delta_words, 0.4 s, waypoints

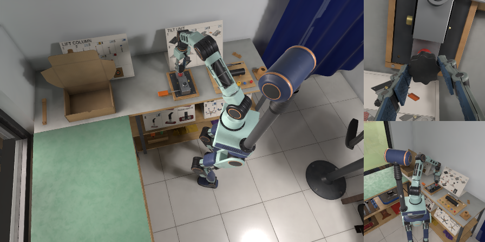R 64 1274 1111, 0 100 2, -76 1 -64, 50. Base. Camera 1392, 5 88 47, 100 -6 0

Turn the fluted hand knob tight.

R right 0 cw 1 open 22
